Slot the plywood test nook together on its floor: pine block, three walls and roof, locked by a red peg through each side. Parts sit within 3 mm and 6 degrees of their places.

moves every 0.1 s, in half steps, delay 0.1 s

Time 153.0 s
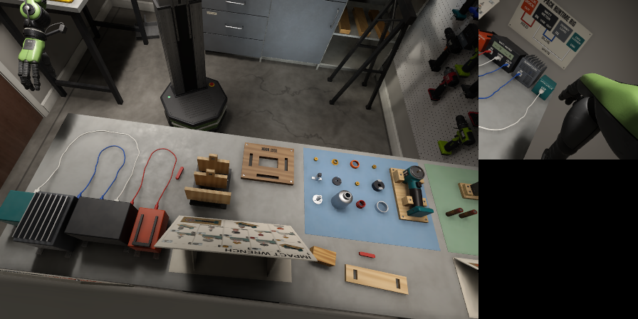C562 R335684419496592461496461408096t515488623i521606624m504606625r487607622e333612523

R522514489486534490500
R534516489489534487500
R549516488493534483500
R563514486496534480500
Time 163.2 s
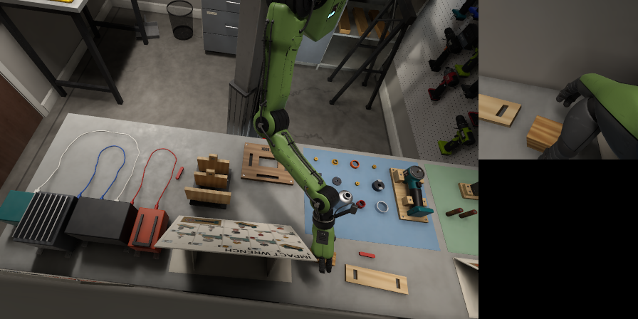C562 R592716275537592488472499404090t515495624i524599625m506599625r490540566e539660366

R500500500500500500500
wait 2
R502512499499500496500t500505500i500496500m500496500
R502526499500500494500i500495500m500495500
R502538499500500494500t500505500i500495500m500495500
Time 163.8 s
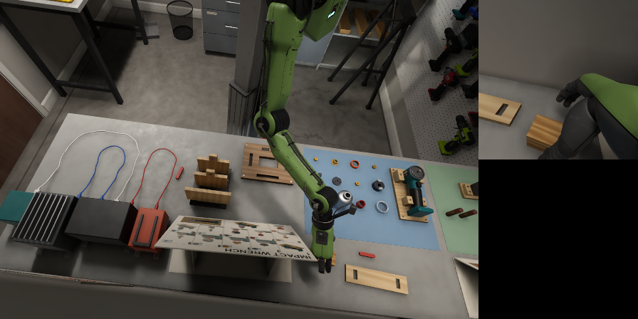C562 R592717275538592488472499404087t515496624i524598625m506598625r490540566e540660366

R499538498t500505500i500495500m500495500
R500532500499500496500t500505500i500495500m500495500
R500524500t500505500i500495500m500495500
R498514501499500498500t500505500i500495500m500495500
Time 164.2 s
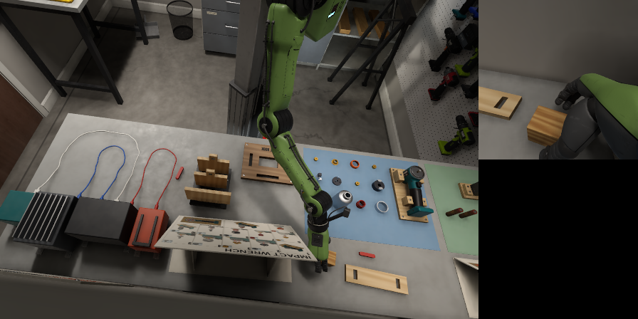C562 R592724275541590488472500404073t515503624i524591625m506591625r490540566e542660366

R498504501500500500500t500505500i500495500m500495500
Rt500505500i500495500m500495500
Rt500505500i500495500m500495500
Rt500504500i500495500m500495500
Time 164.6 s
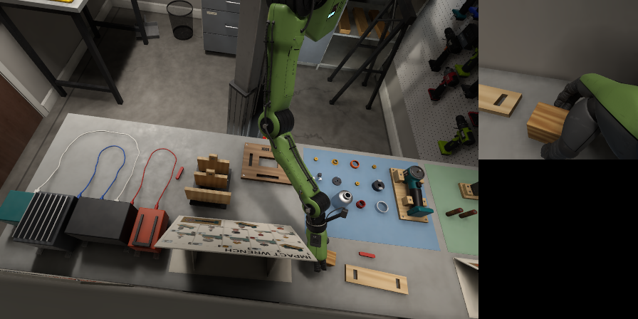C562 R592726275542590488472500404061t515509624i524585625m506585625r490540566e543660365

R500500500t500504500i500495500m500495500
Rt500504500i500495500m500495500
Rt500504500i500495500m500495500
Rt500504500i500495500m500495500
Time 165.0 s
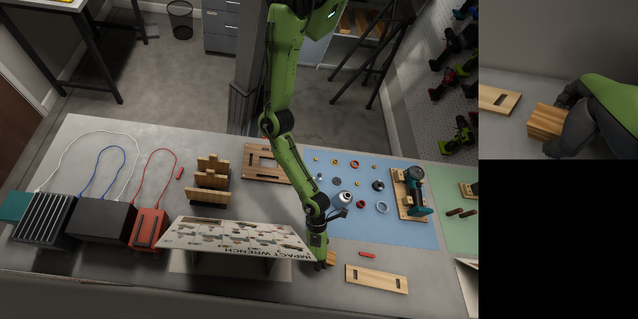C562 R592726275542590488472500404050t515514624i524578625m506579625r490540566e543660365

Rt500504500i500495500m500495500
Rt500504500i500495500m500495500
Rt500502500i500499500m500499500
Rt500509499i499497499m500497499r500500498
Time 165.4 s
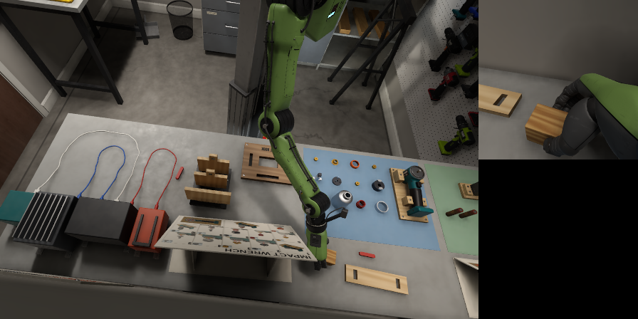C562 R592726275542590488472500404042t515517625i524574626m506574626r490540566e543660365

Rt501516497i499494498m500494497r500500497
Rt501518496i499492498m500492497r500500497
Rt501518497i499490499m500491498r500500497
Rr500500497
Rr500500497
Ri499491498r500500497
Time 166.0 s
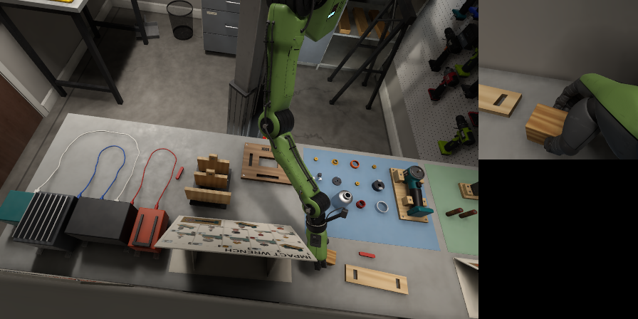C562 R592726275542590488472500404040t515518624i524573626m506573625r490540561e543660365

hold
Rr500498501
hold
hold
Rr500499502
Rr500499502
Rr500499501
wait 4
R501482502
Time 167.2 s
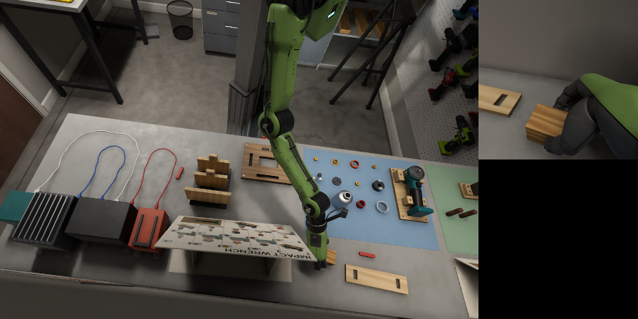C562 R592726275542590488472500404040t515518624i524573625m506573625r490537562e543660365

R500464506498502501500
R499446517
R500436534499500503500
R500436559499496503500
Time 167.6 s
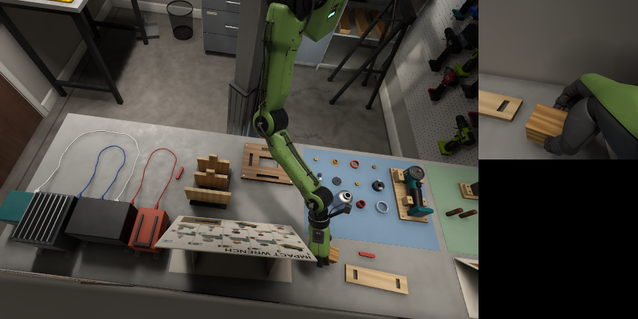C562 R592718277541590487472499404040t515518624i524573625m506573625r490537562e539661367

R499446580498492501500
R497462595498488501500
R500474603500486500500
R501486609500482500500
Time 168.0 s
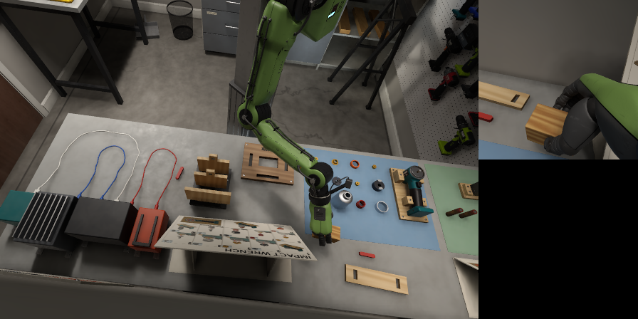C562 R591708294541590488478498403040t515518624i524573625m506573625r490537562e526664377

R502494611500480500500
R500498611502480499500
R500498611502478499500
R500500609501478497500
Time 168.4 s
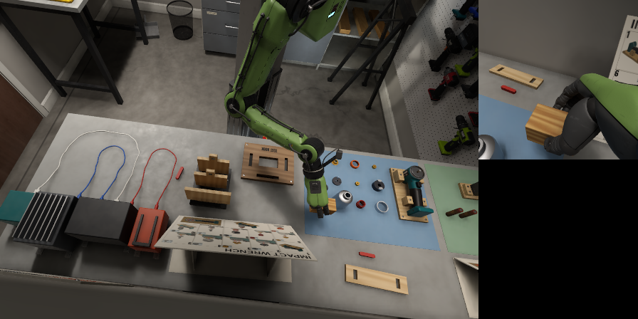C562 R591706317542591494491498400040t515518624i524573625m506573625r490537562e516666390

R500500609501478497500
R500498609502478499500
R501498609502478499500
R501500601502480499500
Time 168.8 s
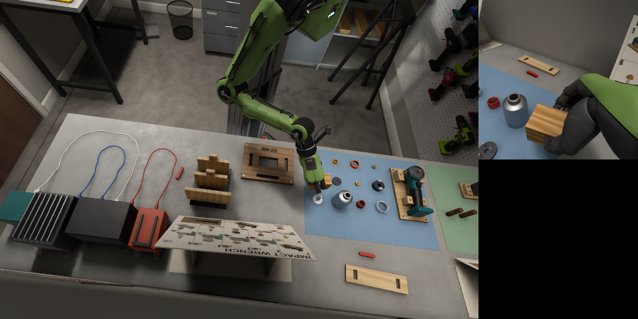C562 R590705340543590502507498400040t515518624i524573625m506573625r490537562e508666405

R501498588502484499500
R501498569502488499500
R499500551502492499500
R501502529
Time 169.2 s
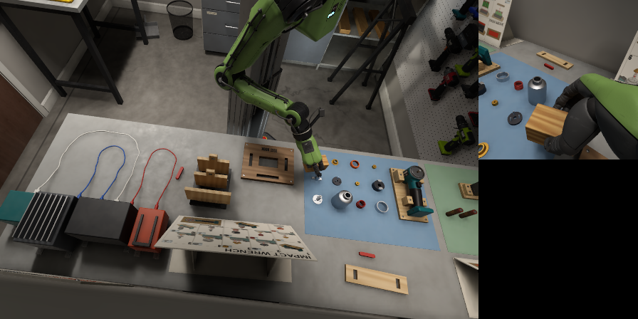C562 R590705356543590507518499402040t515518624i524573625m506573625r490537562e505665421

R502500512
hold
hold
hold
hold
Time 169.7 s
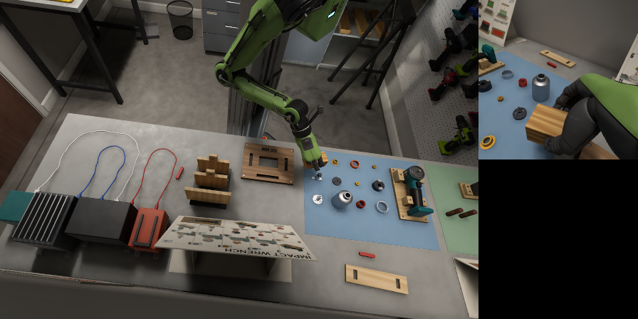C562 R590705359543590508519500402040t515518624i524573625m506573625r490537562e506665425

B498500495
B493500483
R498500501 B487500465
R494498502 B481501449
B477501438
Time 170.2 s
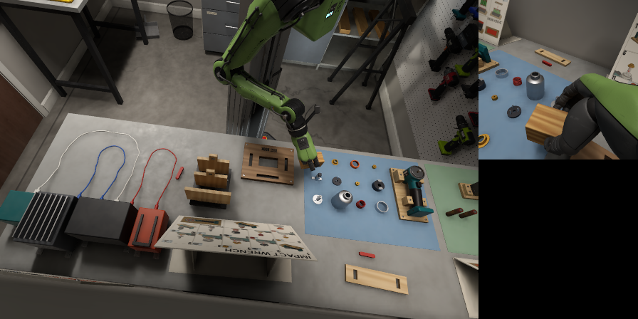C562 R584705359543590506514500401040t515518624i524573625m506573625r490537562e502665429

B475501434
B476501438
B480501446
B486501460
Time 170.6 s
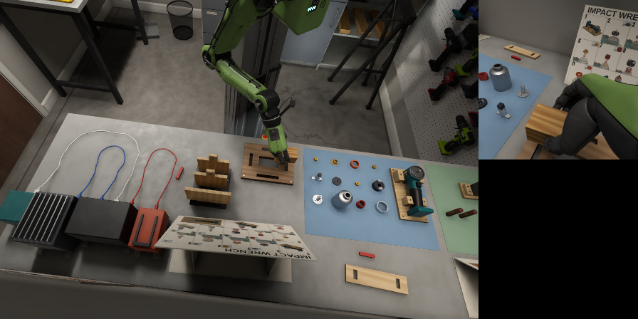C562 R559705364544590498495500400040t515518624i524573625m506573625r490537562e492665447

B492500479
hold
R505502496
hold
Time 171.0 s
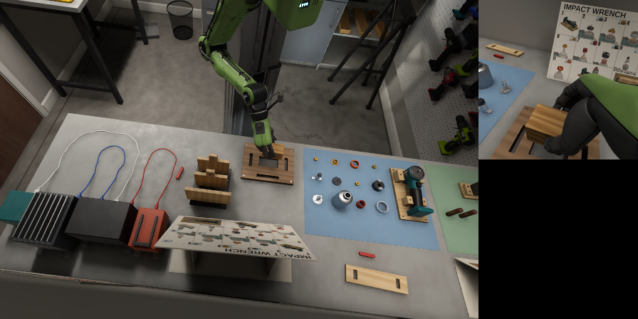C562 R549705367544590494488500401040t515518624i523573625m506573625r490537562e488665456

hold
R499498503
hold
hold
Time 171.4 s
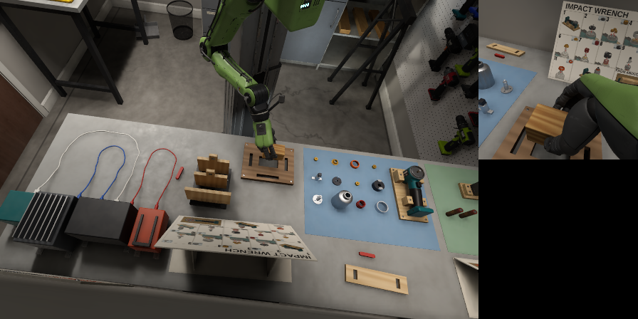C562 R550705367543590495488500401040t515518624i523573625m506573625r490537562e489665455

hold
R500526500
R498550501502500499500
R498558501501502497500
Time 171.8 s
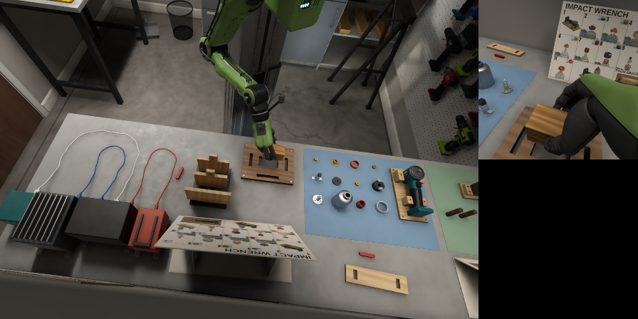C562 R550707367543590495488500401040t515518624i524573625m506573625r490537562e489665455

R499552498501502497500
R499540498
R500528500
R498516501
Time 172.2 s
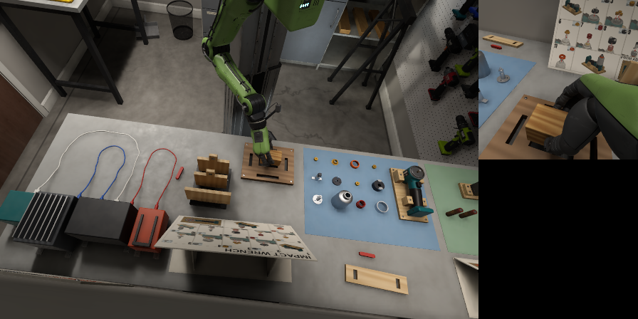C562 R550718367544589495487501401040t515518624i523573625m506573625r490537562e491666456

R498508501
hold
hold
hold
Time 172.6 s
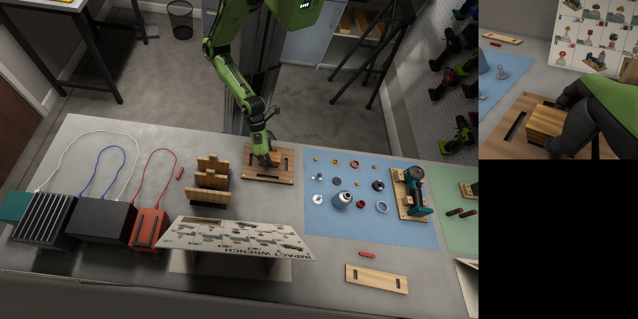C562 R549720367544589495487501401040t515518624i523573625m506573625r490537562e492666456

R500500500497500499500
R498500501494500496500
R499502503494500494500
R499500503494500494500
R499498503494500496500
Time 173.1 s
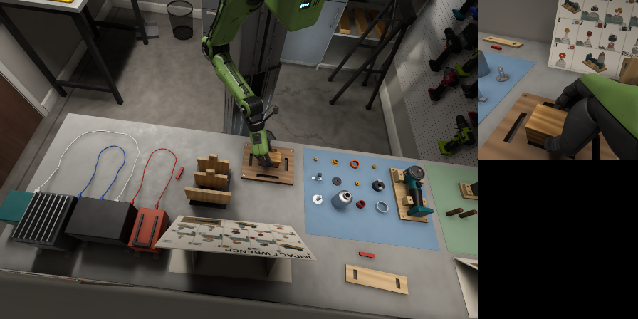C562 R549720367547588493487498401040t515518624i523573625m506573625r490537562e491665457

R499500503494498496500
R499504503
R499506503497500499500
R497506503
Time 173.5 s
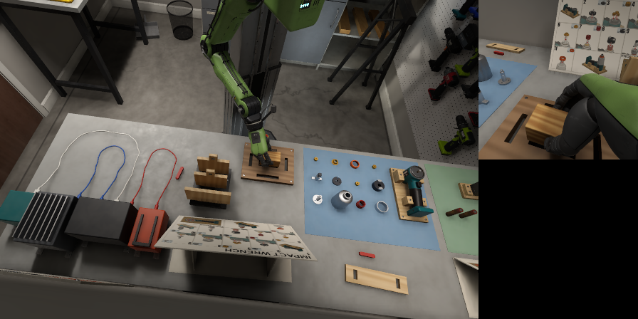C562 R549720367550586490488495401040t515518624i523573625m506573625r490537562e490664458

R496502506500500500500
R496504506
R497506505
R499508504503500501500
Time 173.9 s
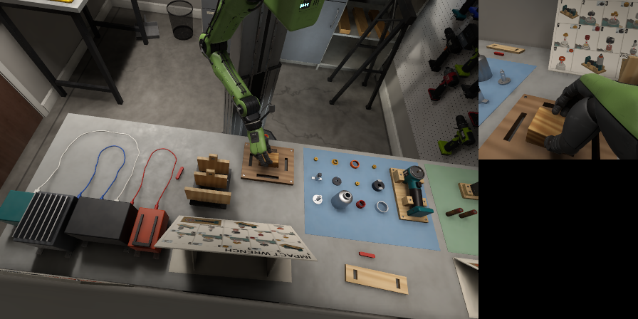C562 R548721368550586489488494401037t515520624i523569625m506574626r490537562e489664458

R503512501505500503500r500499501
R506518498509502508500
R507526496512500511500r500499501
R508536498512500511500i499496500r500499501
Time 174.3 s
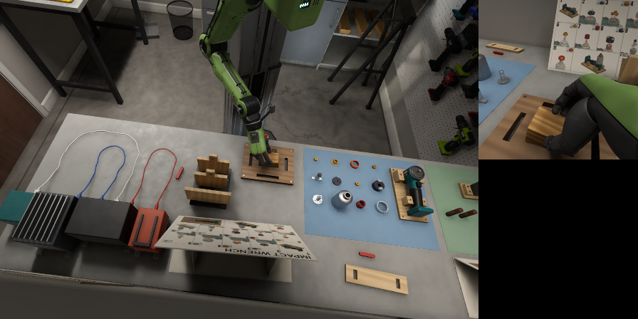C562 R548721367549587490488495401037t515520624i524570624m506574626r490536563e489664457

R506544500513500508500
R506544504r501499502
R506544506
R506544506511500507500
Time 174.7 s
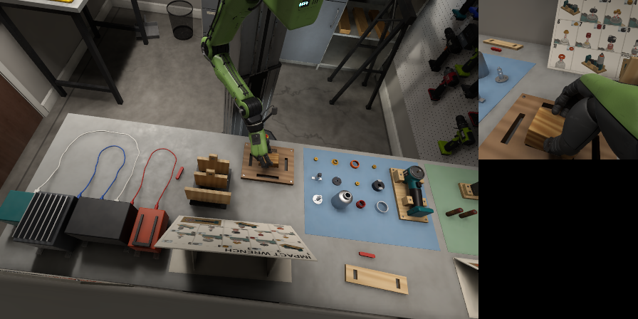C562 R549721366547588491488497401038t515517625i524568623m506572625r490535564e491665455

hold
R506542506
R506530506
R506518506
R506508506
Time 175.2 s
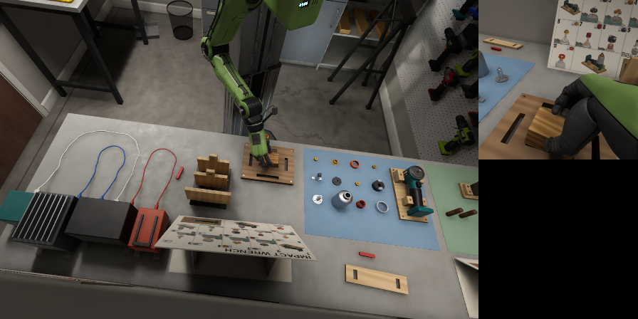C562 R549721366546588492488497401038t515516625i524568623m506572625r491535565e491666455

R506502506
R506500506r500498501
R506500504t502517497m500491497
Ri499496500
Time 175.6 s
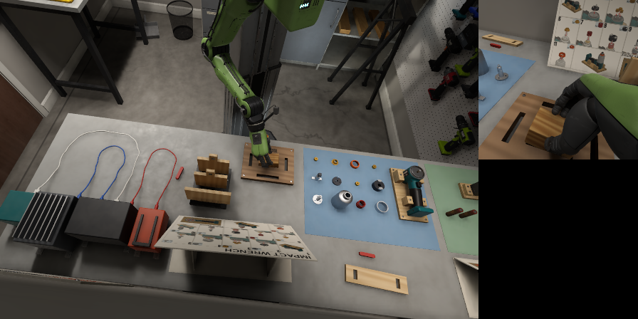C562 R549720367545589494488500401038t514518625i523569625m506574626r491534566e491666456

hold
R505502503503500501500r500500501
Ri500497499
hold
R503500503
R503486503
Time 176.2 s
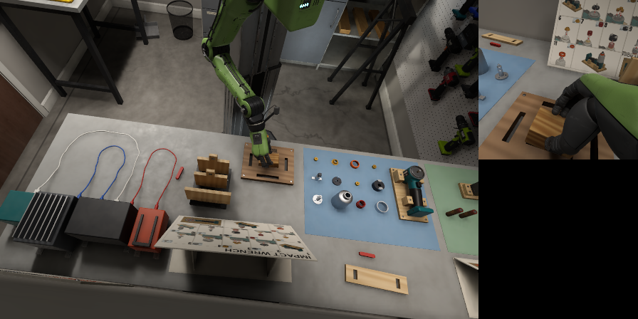C562 R549720367544590495488501401038t514519625i523569624m506574626r491533567e491666456

R505468503
R503450501
R501442502
R501436502500502500500t501515497
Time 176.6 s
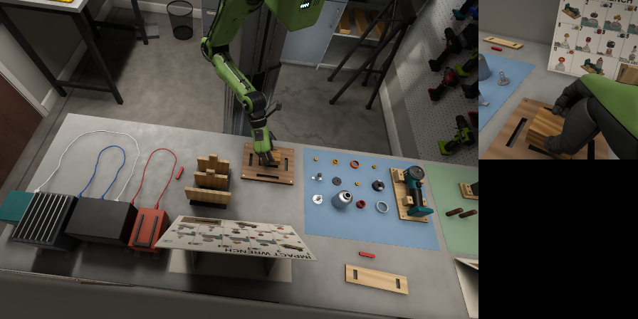C562 R549712367544590495487501401038t515519625i523569625m506574626r491533567e490665456

R502436499
R502444499t500515497
R502458499
R501478502500500500500
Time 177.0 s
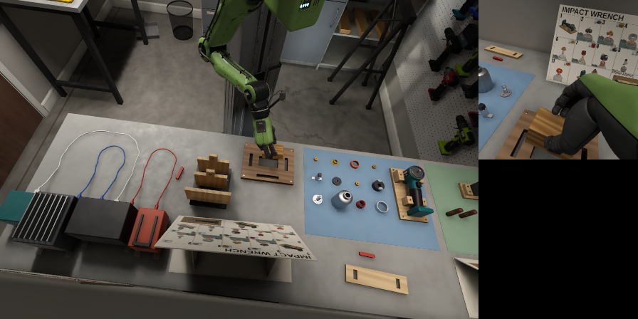C562 R549700367544590494486501401037t515519624i523569625m506574626r491533567e488665454

hold
hold
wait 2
B500500501
B500500508
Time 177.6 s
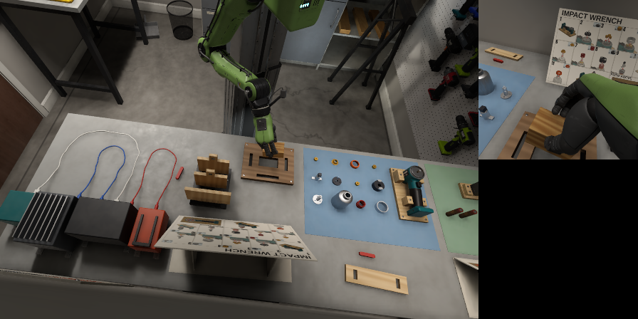C562 R549698367544590494486501401037t515519624i523569625m506574626r491533567e488665454

B500500522
R502498499 B500500539
B500500554
R504500499 B500500564
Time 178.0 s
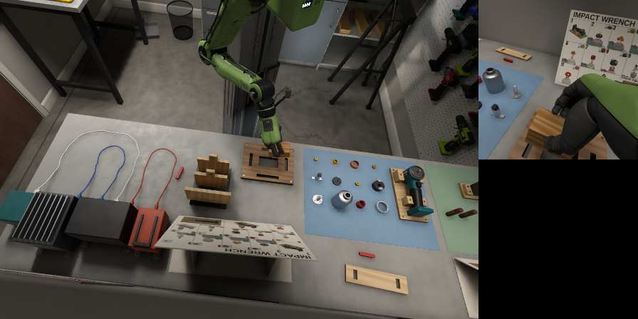C562 R557698367544590498494501400037t515519624i523569625m506574626r491533567e489665450

B500500570
B500500572
B500500572
B500500566
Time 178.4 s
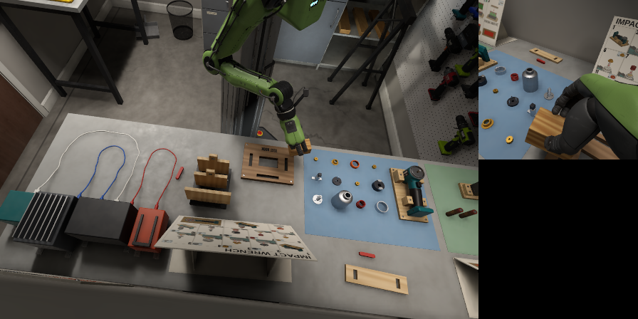C562 R578698371543590507514501401037t515519624i523569625m506574626r491533567e494665439

B500500558
B501500545
B501500531
B501500514
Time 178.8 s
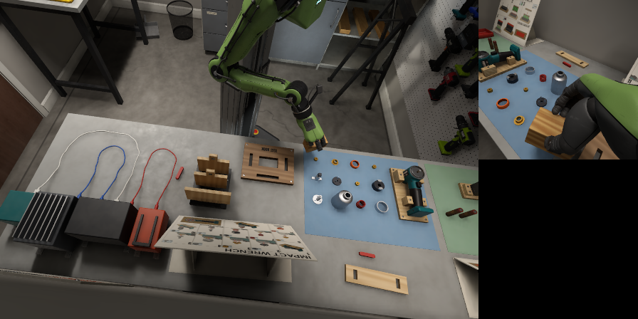C562 R593698377542590514530501405037t515519624i523569625m506574626r491533567e500665430

R497498499 B507500503
B521500498
B537500499
B548500501
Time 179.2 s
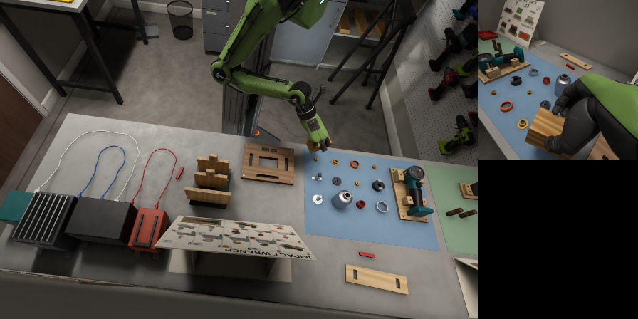C562 R597698375542590513531500405037t515519624i523569625m506574626r491533567e503665426

B551500502
B545500502
B531500501
R490496507 B513500500
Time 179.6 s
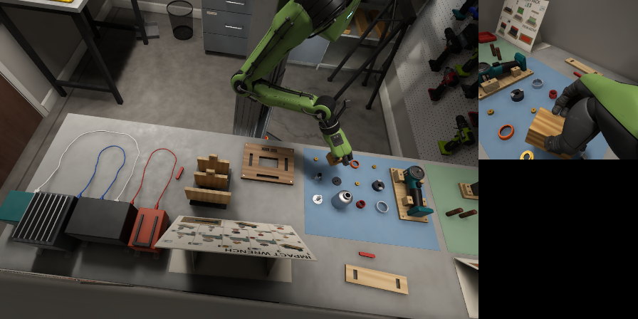C562 R616699361541590514531501405037t515519624i523569625m506574626r491533567e519665414

B502500494
B498500483
B499500470
B500500458
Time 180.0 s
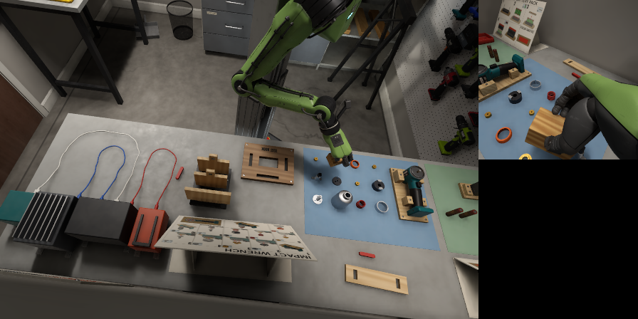C562 R613698361542590513528500404037t515519624i523569625m506574626r491533567e521665413

B500500448
R498500501 B500500439
B500500433
R496498501 B500500427
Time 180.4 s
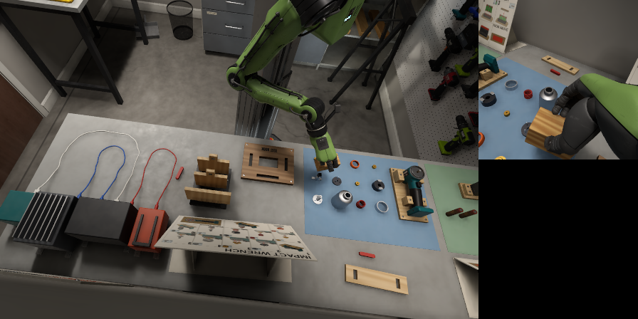C562 R598698355543590506513501401037t515519624i523569625m506574626r491533567e516665421

B500500422
B500500420
R500500500 B500500419
B500500421
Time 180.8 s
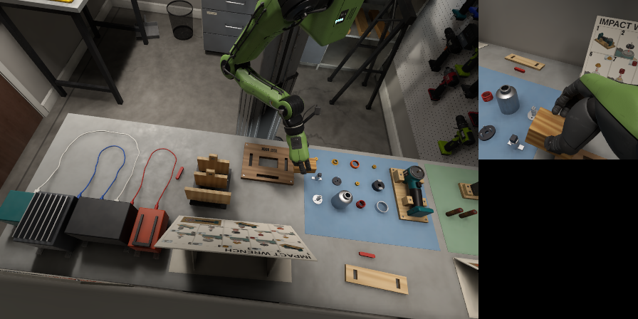C562 R575698351544590496490501401037t515519624i523569625m506574626r491533567e510665433

B500500423
R500498500500500500500 B500500428
B500500435
B500500443
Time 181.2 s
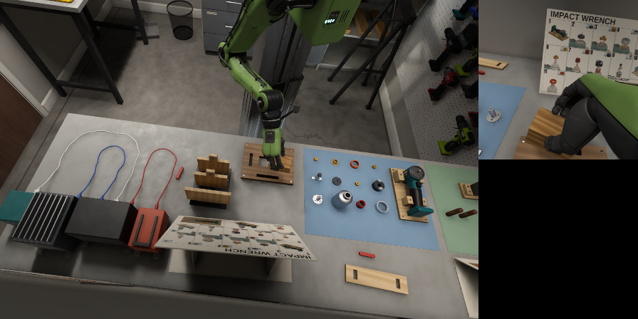C562 R552698353542590487468501405037t515519624i523569625m506574626r491533567e507664448

B500500452
R502500499 B500500463
B499500474
B499500486
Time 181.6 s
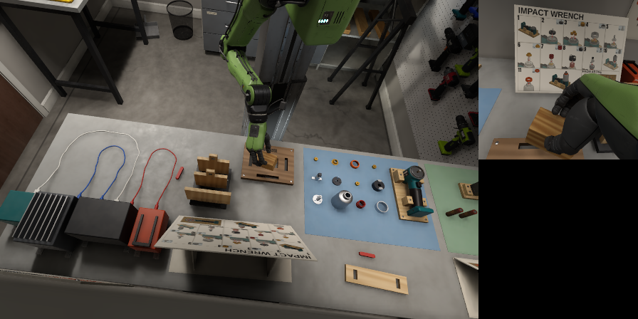C562 R540698356540590481456501410037t515519624i523569625m506574626r491533567e507665457

R502500499
hold
hold
hold
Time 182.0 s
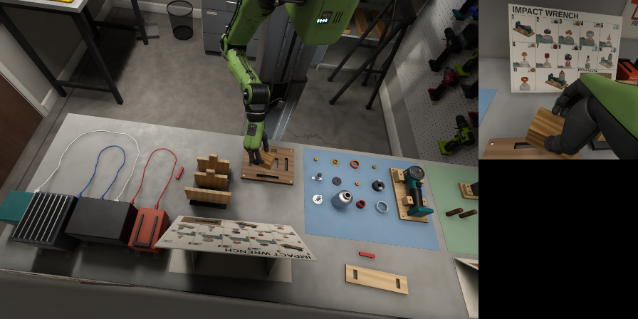C562 R538698356539590481455501411037t515519624i523569625m506574626r491533567e508665458

hold
hold
B496500501
B484500506
B468500512
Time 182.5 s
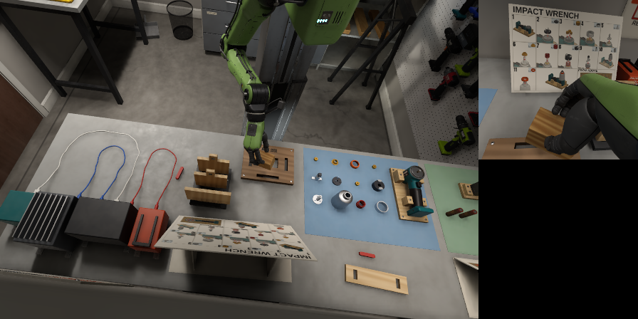C562 R538699356539590481455501411037t515519624i523569625m506574626r491533567e508665459

B454499518
B447499521
B447499520
B453499517
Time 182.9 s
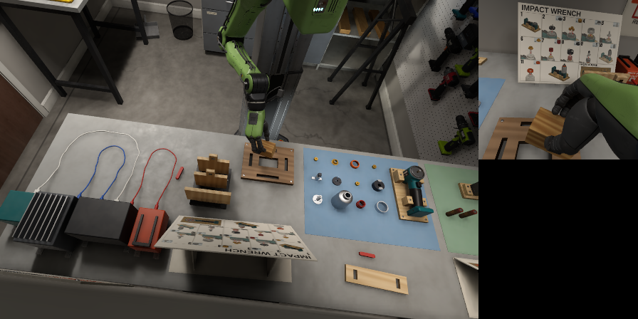C562 R540698372540590483459501409037t515519624i523569625m506574626r491533567e505665472

B465500513
B482500507
B491500508
B484500522
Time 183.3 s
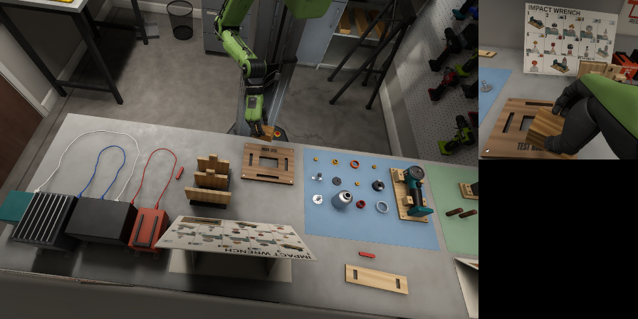C562 R540698387541590484463500407037t515519624i523569625m506574626r491533567e501665485

B469499540
R501496508 B455498555
B448497562
B447497563
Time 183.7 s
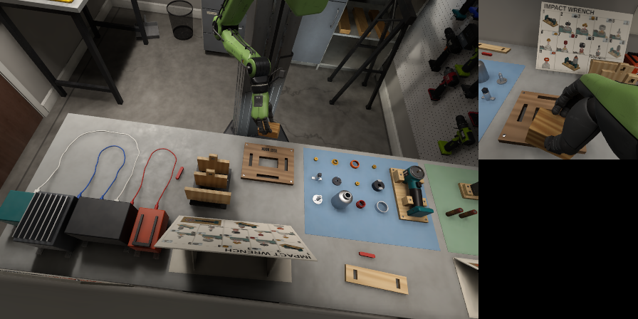C562 R548699394542590489473501404037t515519624i523569625m506574626r491533567e498665489

R499500498 B453498557
B463498544
B477499528
R503502497
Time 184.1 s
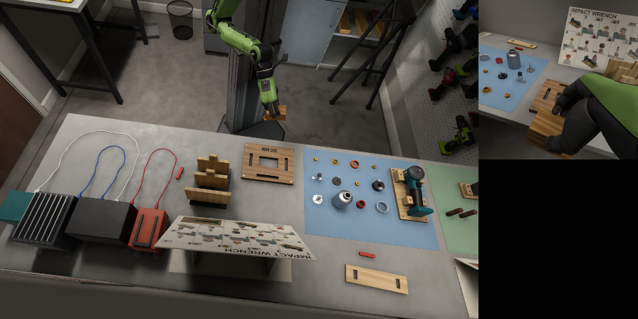C562 R556698413544590495489500401037t515519624i523569625m506574626r491533567e492665497

R502502499
R501502497
hold
hold
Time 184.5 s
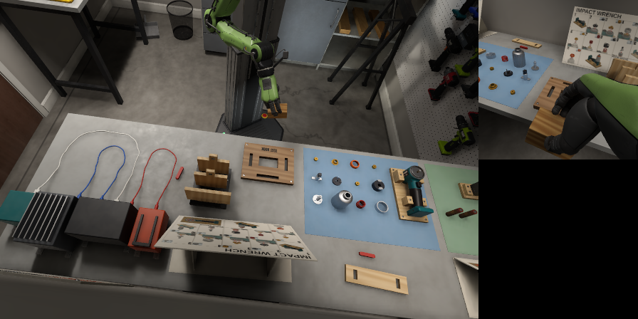C562 R557699414544590496490501400037t515519624i523569625m506574626r491533567e491665498

hold
hold
hold
hold
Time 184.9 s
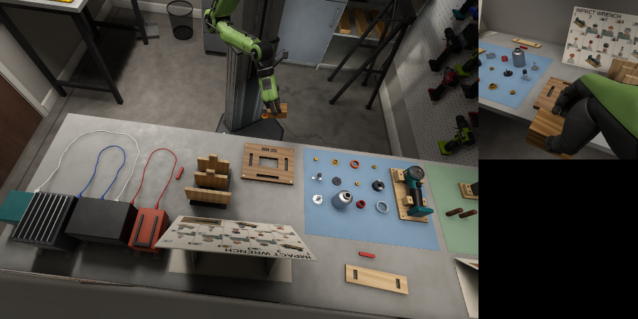C562 R556698414544590496491501400037t515519624i523569625m506574626r491533567e491665498

hold
R496506474499502503500
R495516445497504505500
R492524416497504509500
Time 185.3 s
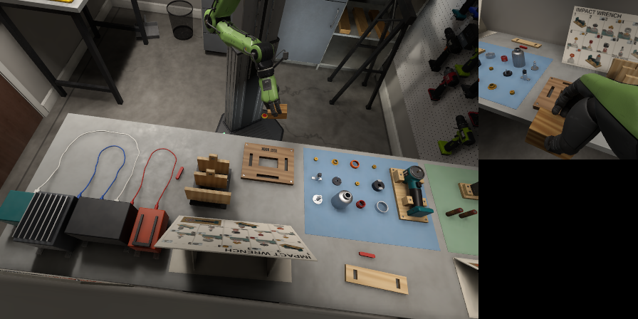C562 R556699412543590496490500401037t515519624i523569625m506574626r491533567e491665496

R491528400496504514500
R488528392494502514500
R488528392494502514500
R488528397494500514500
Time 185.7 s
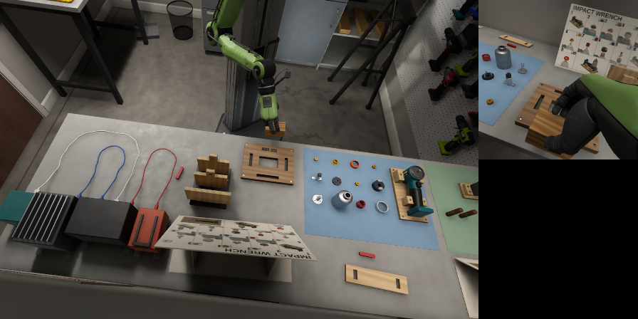C562 R554705393535593492488497401037t515519624i523569625m506574626r491533567e494668480

R488528403496500514500
R489530421497500509500
R491532440497500505500
R493528465497500503500
